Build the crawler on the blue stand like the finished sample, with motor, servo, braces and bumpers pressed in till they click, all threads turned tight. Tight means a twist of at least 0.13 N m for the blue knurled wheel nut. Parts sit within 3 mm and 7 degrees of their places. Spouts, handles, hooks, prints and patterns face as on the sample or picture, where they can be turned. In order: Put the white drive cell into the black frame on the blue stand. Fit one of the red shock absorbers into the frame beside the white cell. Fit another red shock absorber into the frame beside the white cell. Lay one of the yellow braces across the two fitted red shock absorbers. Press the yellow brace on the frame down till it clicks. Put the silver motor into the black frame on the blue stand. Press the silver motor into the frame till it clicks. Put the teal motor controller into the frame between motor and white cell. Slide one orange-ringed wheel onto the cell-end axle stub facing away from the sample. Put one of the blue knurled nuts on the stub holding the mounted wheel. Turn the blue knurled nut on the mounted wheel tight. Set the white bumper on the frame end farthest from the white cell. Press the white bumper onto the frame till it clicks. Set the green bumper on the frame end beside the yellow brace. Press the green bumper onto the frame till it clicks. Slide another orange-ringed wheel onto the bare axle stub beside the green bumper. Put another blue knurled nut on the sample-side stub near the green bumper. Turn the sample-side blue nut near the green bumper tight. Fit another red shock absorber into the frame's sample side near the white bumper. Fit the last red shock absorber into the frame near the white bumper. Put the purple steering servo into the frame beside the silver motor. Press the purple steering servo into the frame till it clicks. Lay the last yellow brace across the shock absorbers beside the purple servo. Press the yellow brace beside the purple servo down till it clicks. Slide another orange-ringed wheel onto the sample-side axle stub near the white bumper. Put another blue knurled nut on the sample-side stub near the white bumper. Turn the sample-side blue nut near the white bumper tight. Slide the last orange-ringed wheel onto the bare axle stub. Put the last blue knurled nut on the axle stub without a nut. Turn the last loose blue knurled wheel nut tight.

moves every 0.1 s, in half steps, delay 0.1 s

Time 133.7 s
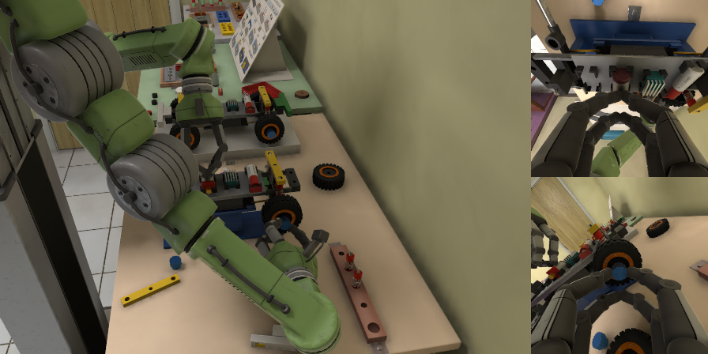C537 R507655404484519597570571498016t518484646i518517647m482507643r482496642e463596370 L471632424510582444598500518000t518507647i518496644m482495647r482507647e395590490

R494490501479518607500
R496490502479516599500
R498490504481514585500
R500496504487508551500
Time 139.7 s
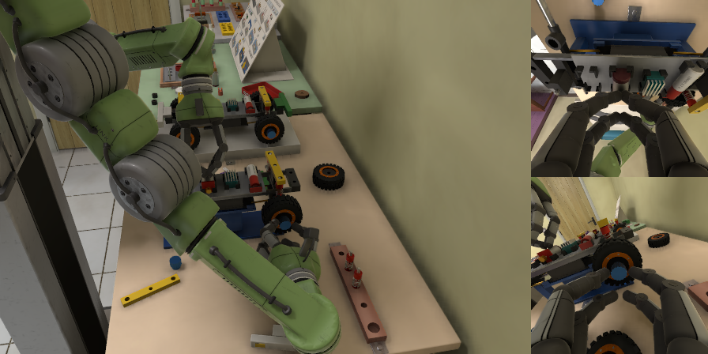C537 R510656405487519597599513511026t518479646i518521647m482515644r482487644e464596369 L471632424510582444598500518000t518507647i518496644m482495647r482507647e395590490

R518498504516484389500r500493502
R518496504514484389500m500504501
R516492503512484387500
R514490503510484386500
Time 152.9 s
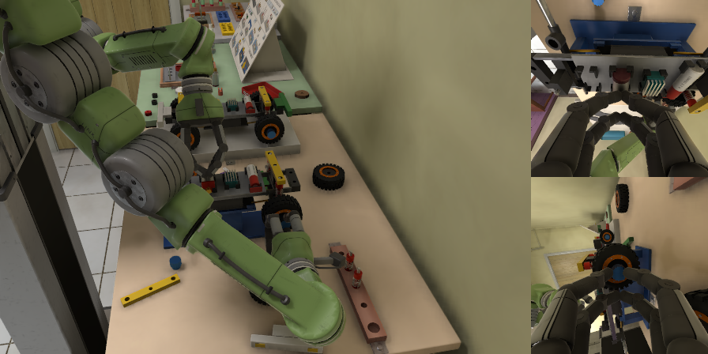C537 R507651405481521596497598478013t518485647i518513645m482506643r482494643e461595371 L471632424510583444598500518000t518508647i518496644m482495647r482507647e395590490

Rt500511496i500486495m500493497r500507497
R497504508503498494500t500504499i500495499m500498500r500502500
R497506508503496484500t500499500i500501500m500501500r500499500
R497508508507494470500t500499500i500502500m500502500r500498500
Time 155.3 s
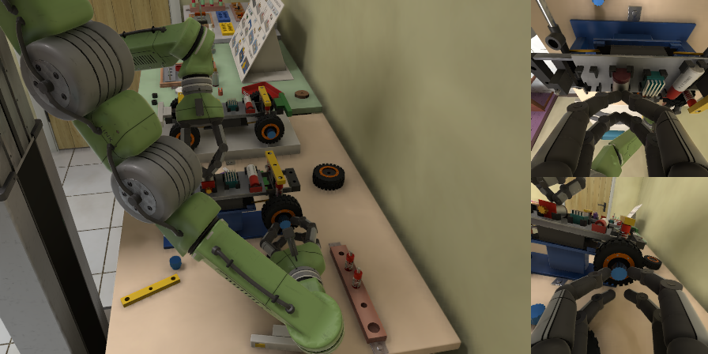C537 R512656406488519597595474517018t518483647i518517646m482513646r482487646e464597370 L471632424510582444598500518000t518508647i518496644m482495647r482507647e395590490

R502502500500502504500t500528485i500464479m500468480r500532480
R500502500498504520500t500526486i500464480m500476485r500524485
R496502500495506538500t500527486i500464480m500476485r500524485
R496502500494506546500
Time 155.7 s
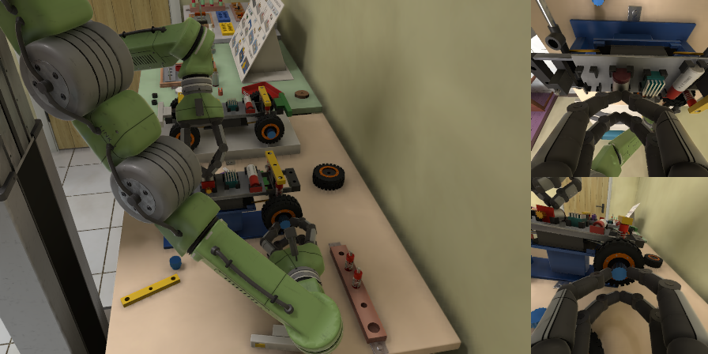C537 R511656406488519597598488515016t517484646i518516646m482505642r482495642e463598370 L471632424510582444598500518000t518508647i518496644m482495647r482507647e396590490

R496502500494508548500
R496500500494508548500
R496498498494508546500
R500498500495504530500
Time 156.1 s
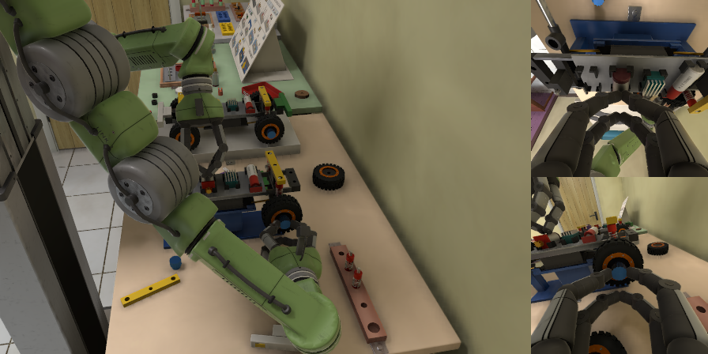C537 R509656406487519597597521509015t517485646i518516646m482505642r482495642e463598370 L471632424510582444598500518000t518508647i518496644m482495647r482507647e396590490

R502500500
hold
hold
R504502500501500492500t502520491i499471486m500481490r500519490
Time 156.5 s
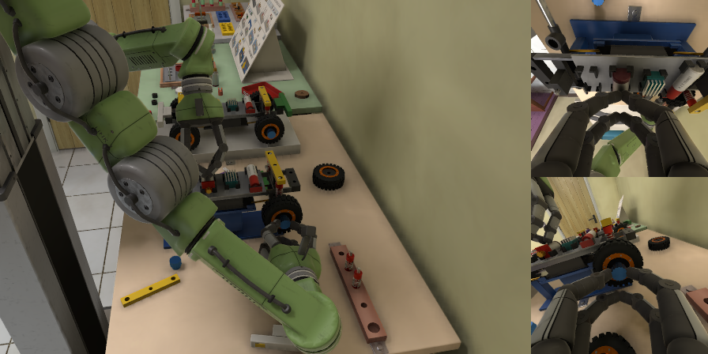C537 R509656406486519597596526509015t517485646i518516646m482505642r482495642e463598370 L471632424510582444598500518000t518508647i518496644m482495647r482507647e395590490

R506502501504498480500t501507497i500490496m500493497r500507497
R508502501505496468500t500499500i500501500m500501500r500499500
R510502501505494460500i500501500
R510502501506492454500t499499500i500502500m500501500r500499500
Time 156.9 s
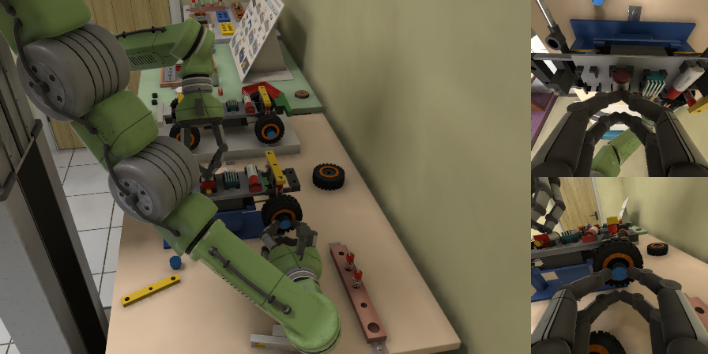C537 R510656406487519597599504512020t517482647i518518647m482507643r482493643e463597370 L471632424510582444598500518000t518508647i518496644m482495647r482507647e395590490

R508500503506494456500t501501500i500499500m500504504r500496504
R508500503505496464500t502513495i500481493m500491497r500509497
R506500503504496474500t502525488i500465481m500474485r500526485
R504500502501498486500t501534480i500455469m500462471r500538471
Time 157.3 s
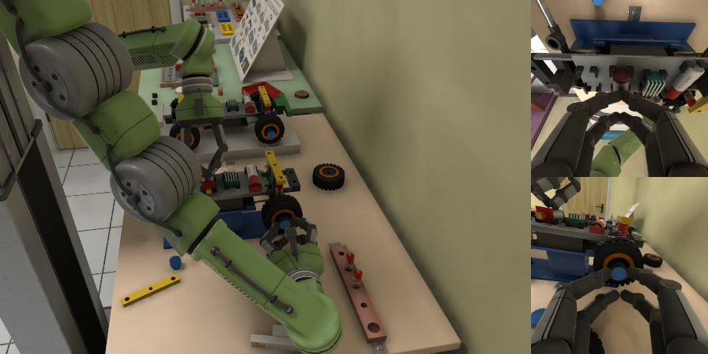C537 R512656406488518598596475516016t518484646i518515646m482505643r482495643e464597370 L471632424510582444598500518000t518508647i518496644m482495647r482507647e395590490

Rm500465473r500535473
R502502500500500500500i500456470
Rr500534474
hold
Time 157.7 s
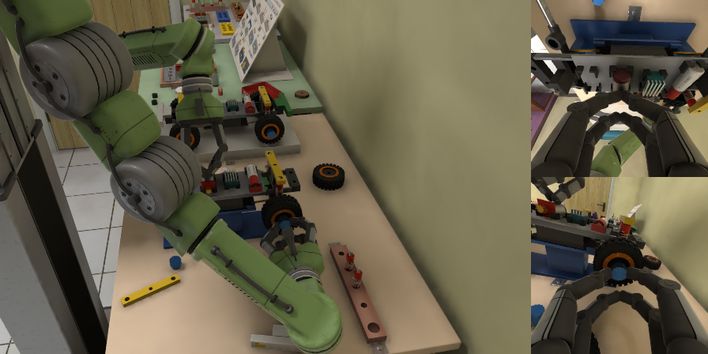C537 R512656406489518598595474516015t519484646i518515646m482505643r482496643e464597370 L471632424510582444598500518000t518508647i518496644m482495647r482507647e396590490

R502500500499500506500
R500500500498502520500
R496502498495506536500
R496502498494508546500
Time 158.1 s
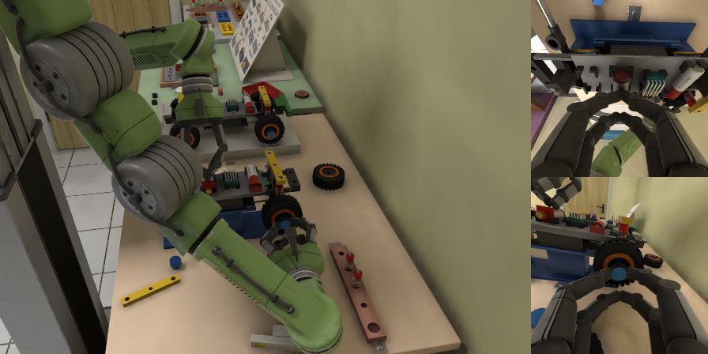C537 R511656406488519598598487515015t518484646i518515646m482505643r482496643e464597370 L471632424510582444598500518000t518508647i518496644m482495647r482507647e395590490

R496500498494508548500
R496500498494506550500
R496498498494506546500
R498498500495504530500
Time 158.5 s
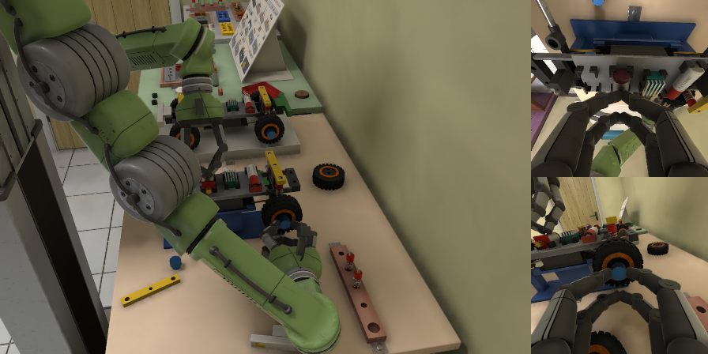C537 R509656406486519597597521510015t518484646i518515646m482505643r482495643e463597370 L471632424510582444598500518000t518508647i518496644m482495647r482507647e396590490

hold
hold
Ri501456470
Ri501456470
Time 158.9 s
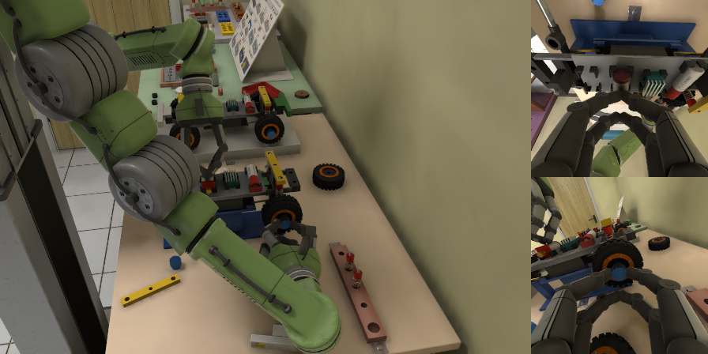C537 R509656406486519597596526509015t517485645i518515646m482505643r482496643e463597370 L471632424510582444598500518000t518508647i518496644m482495647r482507647e395590490

Rt501529484i501459474m500468477r500532477
Rt500514494i501479491m500484491r500516491
Rt500499500i500500501m500499500r500501500
Ri500501500m500501500r500499500
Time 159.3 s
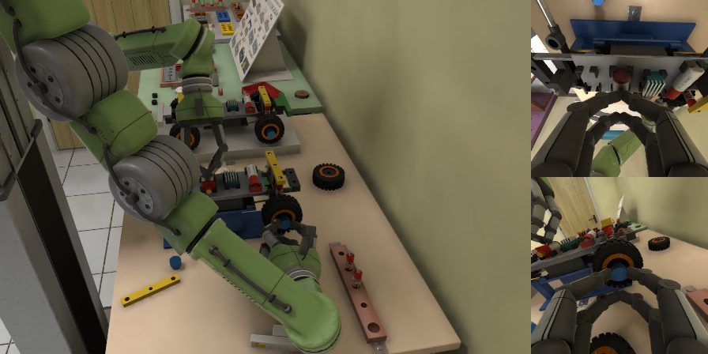C537 R509656406486519597596526509017t517484646i518516646m482506643r482495643e463597370 L471632424510582444598500518000t518508647i518496644m482495647r482507647e396590490

R502502500t501499500i500501500m500501500r500499500
Rt500499499i500501499m500501499r500499499
Rt500497500i500502500m500502500r500498500
Ri500503500
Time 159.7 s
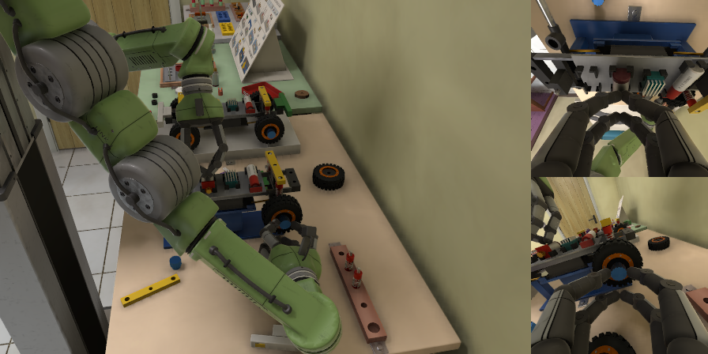C537 R509656405486519597596526509022t517481646i518518646m482508643r482492643e463597370 L471632424510582444598500518000t518508647i518496644m482495647r482507647e395590490

Rt500498500i500502500
Rm500508502r500492502
Rt501501500m500510502r500490502
Rt501501501m500510502r500490502
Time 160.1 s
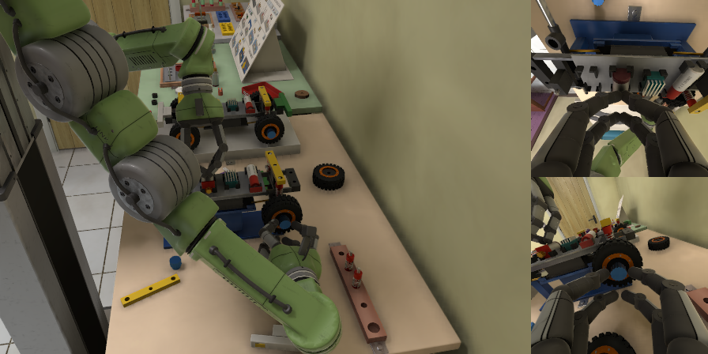C537 R509656405486519597596526509025t517479646i518520646m482514645r482487645e463597370 L471632424510582444598500518000t518508647i518496644m482495647r482507647e395590490

Rt501500501i500501500r500493502
Rm500504501
hold
hold
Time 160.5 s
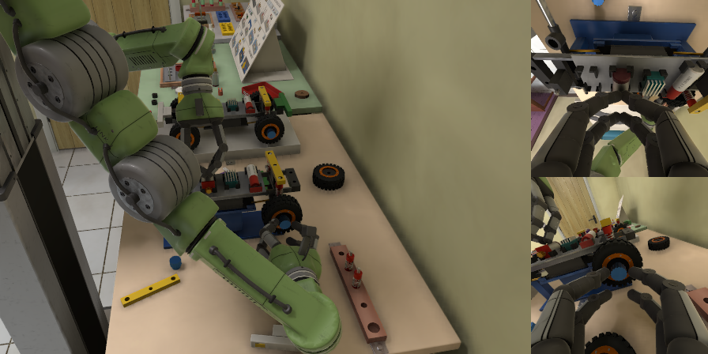C537 R509656405486519597596526509026t518479647i518521646m482520646r482480646e463597370 L471632424510582444598500518000t518508647i518496644m482495647r482507647e395590490

Rr500499500
hold
hold
R503498490e498502496 L500508502t500494498i500506500m500509496r500491496
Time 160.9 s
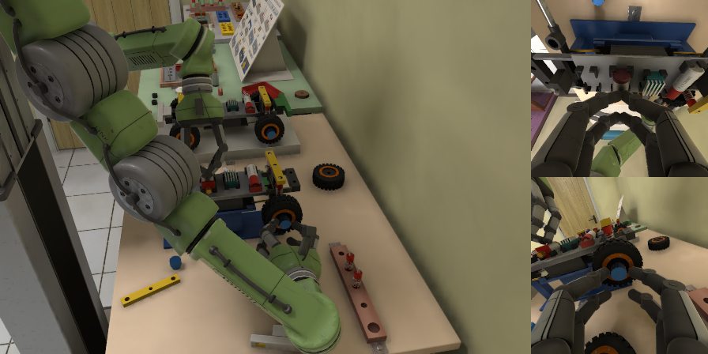C537 R509656405486519597596526509026t518479647i518521646m482520646r482479646e463597370 L471632424510582444598500518000t518508647i518496644m482495647r482507647e395590490

R506494476t500497500i500503500m500503500r500497500e501498490 L500496502t500499499i500499501m500502498r500497498
R507480462496500500500t500491500i500508500m500509500r500491500e495498488 L500488502t500506499i500491502m500492499r500506499
R506464456492500499500t500486500i500514500m500514500r500486500e485500493 L502480502t500508499i500488501m500489499r500509499
R501446468482500496500t500487500i500513500m500514500r500487500 L504472502t500507500r500508500
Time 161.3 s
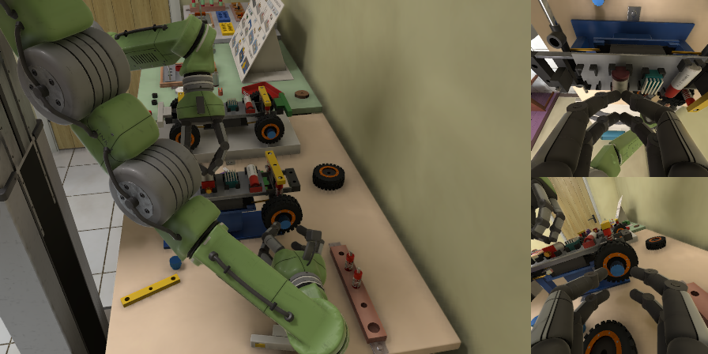C537 R511652398486522597596526508040t518471647i518527647m482527646r482472647e462597368 L472630425509583445598500518006t518512646i518490646m482491646r482510646e396590490

R498432482470500495500r500491500 L510468503t500499501i500501501m500502501r500499501
R496430482460498495500 L530470507508500501500i500504500m500504500
R496438472452498494500 L555474509516500501500t500495500m500505500r500495500
R498454454444498493500 L580484509528500504500t500494500i500505500m500506500r500494500
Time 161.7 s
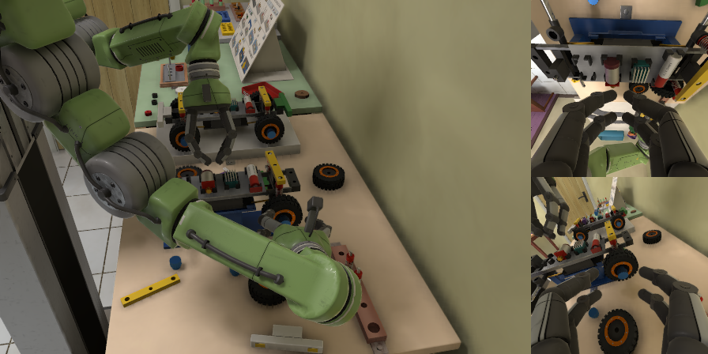C537 R511639392488549587597523501056t518464647i518536646m482536646r482464647e452594373 L479624426509586449598500517005t518511647i518490646m482490647r482510647e404588486

R499470438439496491500 L597494511539500507500t500494500i500505500m500505500r500494500
R498480428435496490500 L602506509543500508500t500495500m500505500
R497490423430496492500e480484518 L598514509542498506500t500497499i500503499m500504498r500495498
R497502423428496492500e480494520 L574518508530498503500t500488494i500517492m500518491r500482491
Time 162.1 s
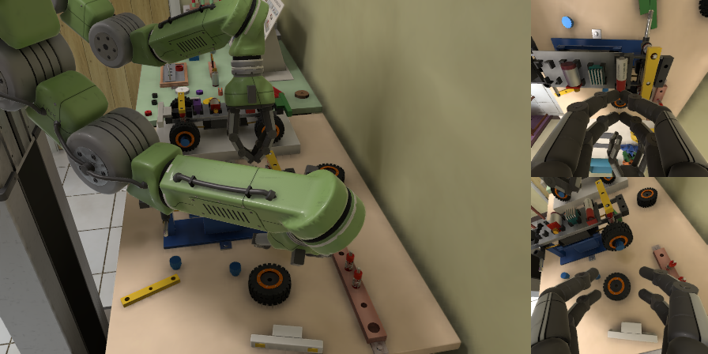C537 R511636377491584554599515493057t518463647i518536646m482537646r482464647e447588376 L500625428503597476598501517000t518507647i518493647m482493647r482507648e429583475

R494512429428496492500e476512522 L543520508516500499500t500479488i500529482m500530481r500470481e534492483
R493530439430496492500e487512515 L520520506506500499500t500486493i500520490m500521489r500479489e521506490
R494546449434498492500 L506514505t500494497i500509496m500510495r500490495
R495562461445498491500 L500512502t500498499i500504498m500505498r500495498
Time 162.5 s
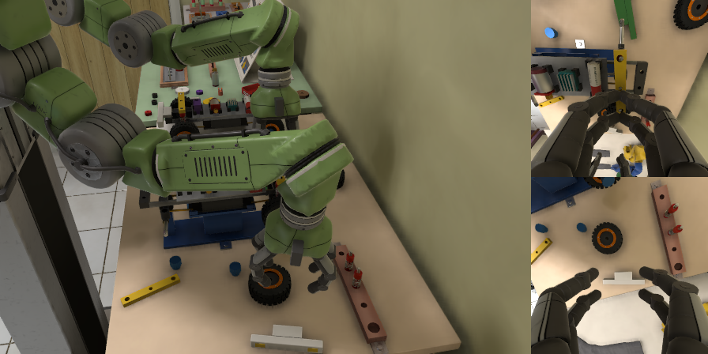C537 R510642362495600508599506489057t518463647i518536646m482537646r482464647e441592381 L506629429503599483598500518000t518505646i518494646m482495646r482505647e436582472

R498572474457496492500 L498514502t500498499i500504498m500504498r500496498
R499566484470496495500 L498512500i500504498
R499548494 L500512500t500498498i500504498
R498528500494500499500 L498516500t500490494i500515492m500516491r500484491
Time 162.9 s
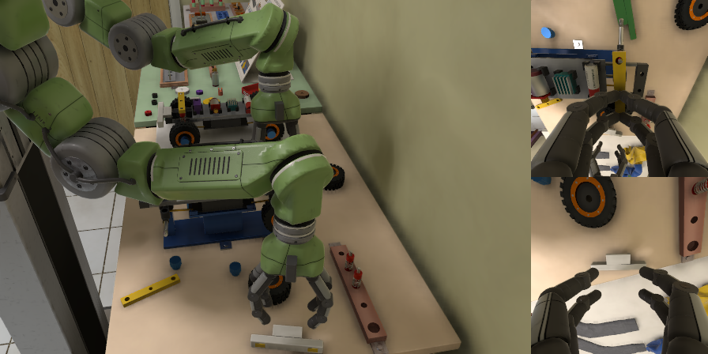C537 R510655357498599486600500490057t518463647i518536646m482537646r482464647e437598384 L507630429503598483598500518000t518505646i518493646m482494647r482506647e436583472

R498514502498500500500 L496520500t500487493i500521489m500522488r500478488
L498522502t500491496i500515494m500515493r500485492
Lt500496499i500508498m500509497r500491497
hold
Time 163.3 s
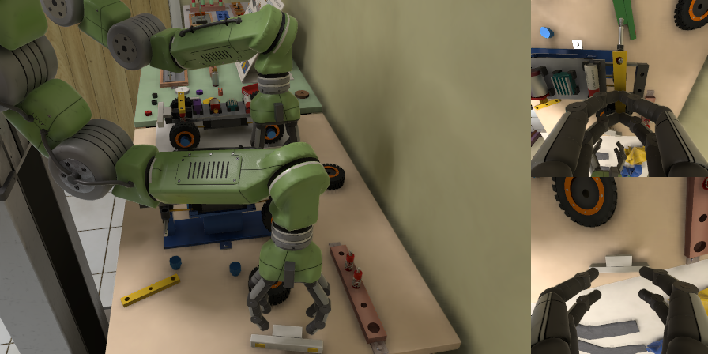C537 R510656357499599485600500490057t518463647i518536646m482537646r482464647e437599384 L506631429504599484598499518000t518505645i518493645m482495646r482506646e436583472

Li500509498
R502500500 Lt500495499m500510496r500490496
R502500500
hold
